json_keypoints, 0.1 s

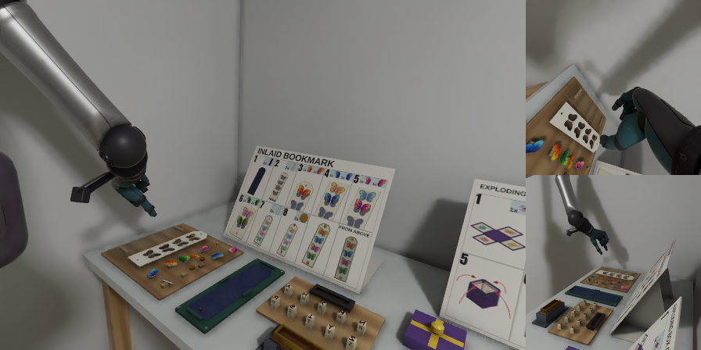R 560 143 150, 51 -16 -85, 39 92 6, 37, tips 15 10 125, 16 80 125, 6 44 74, -10 40 66, -21 39 60. Base. Camera -6 -306 423, 93 25 -26, 27 -96 4
{"arm": {"points": [499.4, 161.4, 251.9, 549.4, 116.6, 148.6, 571.5, 168.6, 152.3], "thumb": [15.3, 10.5, 124.9], "index": [15.5, 80.3, 125.3], "middle": [5.9, 43.9, 74.3], "ring": [-10.0, 40.2, 66.1], "little": [-21.1, 38.9, 59.9]}, "base": [0.0, 0.0, 0.000]}

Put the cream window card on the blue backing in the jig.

{"arm": {"points": [534.4, 146.9, 242.0, 562.3, 110.5, 127.5, 584.6, 162.3, 130.5], "thumb": [15.3, 7.5, 123.9], "index": [15.5, 79.3, 125.3], "middle": [5.8, 43.9, 74.2], "ring": [-10.6, 40.5, 66.2], "little": [-20.9, 38.9, 59.7]}, "base": [-0.1, 0.3, 0.000]}
